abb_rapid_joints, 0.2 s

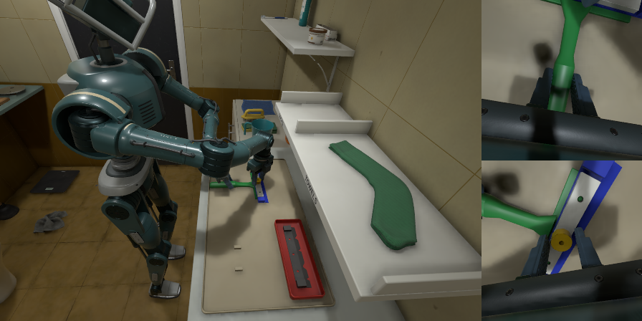R joints 81 12 -104 67 -93 72 -72, 525 -49 37, 0 0 -100, 77 63 0, 37. L joints 56 6 -89 97 32 -92 91, 405 -54 24, 41 2 -91, 3 -100 -1, 26. Torso joints 509. Base. Camera 368 -728 704, 9 77 -63, 100 -7 5
T_ROB_R: MoveAbsJ [80.7,12.1,-104.1,67.3,-92.5,72.0,-72.4], vmax, fine, tool0;
T_ROB_R: g_MoveTo 36.6;
T_ROB_L: MoveAbsJ [55.5,6.2,-89.3,97.3,31.5,-92.5,91.4], vmax, fine, tool0;
T_ROB_L: g_MoveTo 26.4;
Set_torso [508.8];
Set_base [0.0,0.0,0.0];

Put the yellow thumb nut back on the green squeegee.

T_ROB_R: MoveAbsJ [80.8,12.1,-104.3,67.4,-92.5,71.8,-100.8], vmax, fine, tool0;
T_ROB_L: MoveAbsJ [55.6,6.1,-89.3,97.4,31.4,-92.6,91.5], vmax, fine, tool0;
T_ROB_L: g_MoveTo 0.0;
